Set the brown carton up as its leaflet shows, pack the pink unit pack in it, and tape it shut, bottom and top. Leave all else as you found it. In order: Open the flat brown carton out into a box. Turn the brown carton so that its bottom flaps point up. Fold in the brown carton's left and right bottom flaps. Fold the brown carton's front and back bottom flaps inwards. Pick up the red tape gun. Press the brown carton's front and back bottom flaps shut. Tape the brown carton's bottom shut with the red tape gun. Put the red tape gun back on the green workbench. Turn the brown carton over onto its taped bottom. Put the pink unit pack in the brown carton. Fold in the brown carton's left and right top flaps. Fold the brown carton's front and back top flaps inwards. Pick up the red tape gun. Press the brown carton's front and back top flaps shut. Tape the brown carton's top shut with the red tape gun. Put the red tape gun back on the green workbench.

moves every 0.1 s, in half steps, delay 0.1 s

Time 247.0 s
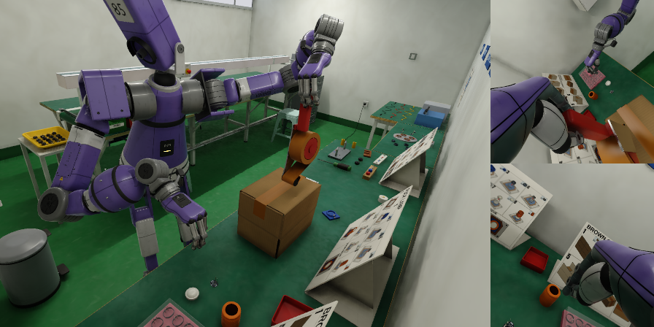C529 R480636386527594480575467442000t511550621i521544623m503554627r488551622e380631407 L551555451518598491561496579011t515471624i520440626m504449625r488453620e549553528

E531501
E558503
Li499529486m500497502r500501500 E587505
E615506
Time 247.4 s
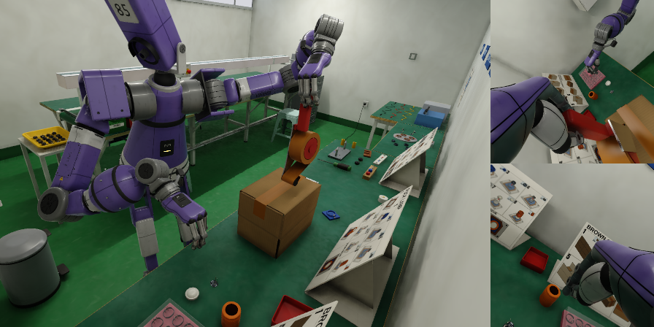C529 R480636386527594480575467442000t511550621i521544623m503554627r488551622e380631407 L551555451518598491561496579011t515471624i520440626m504449625r488453620e549553528

E638507
Lm500500499 E656508
E668509
Lt507473490m500502499r500499500 E672509
